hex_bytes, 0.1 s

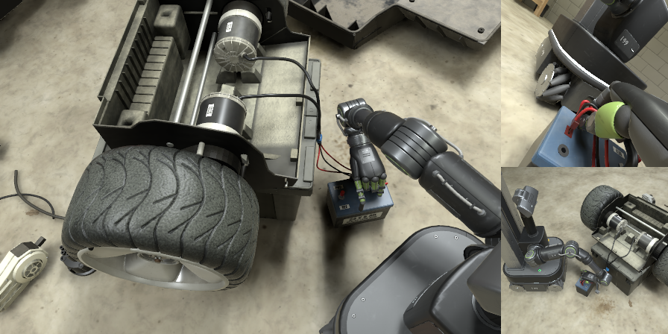R 241 986 447, 17 92 -35, 12 -37 -92, 0, tips 17 54 110, 19 67 113, 6 50 62, -12 48 56, -37 112 79. Camera 1119, -9 88 47, 99 10 0

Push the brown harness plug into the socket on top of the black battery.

7FC7FC7FC800800800FFF800800800800800800800800800800800800800800800
